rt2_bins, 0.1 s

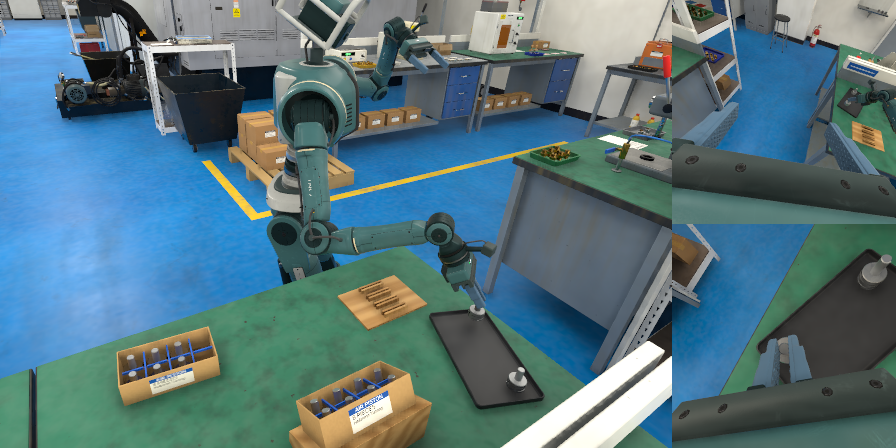R 502 -488 79, 57 -14 -81, -24 -97 0, 13. L 398 200 487, 68 -55 -48, -64 -76 -4, 110. Base. Camera 212 -1292 726, -7 86 -51, 99 10 4

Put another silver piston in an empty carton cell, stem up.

0 117 124 140 128 128 121 255 128 128 128 128 128 128 0 128 128 128
